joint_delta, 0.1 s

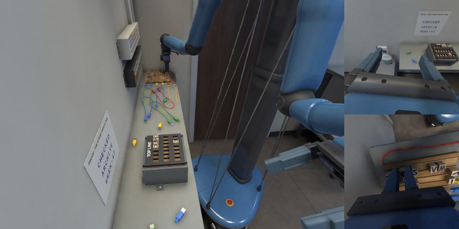R joints 83 16 77 0 -93 -63, 133 -669 38, 0 0 -100, 35 94 0, 18. L joints 67 2 119 67 -101 109, 402 455 293, 84 -33 -42, -43 -89 -16, 94. Torso joints 803. Base. Camera 620 515 552, -32 -74 -59, -91 42 -3

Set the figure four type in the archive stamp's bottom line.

R500500496500505499491 B500500500
